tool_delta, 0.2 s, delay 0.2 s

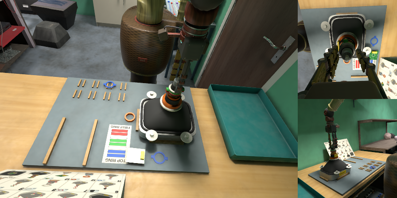R 137 363 405, 0 100 1, 0 1 -100, 50. Base. Camera 1400, 8 75 66, 99 -10 0

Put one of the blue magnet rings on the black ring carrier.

R501503421499501501500
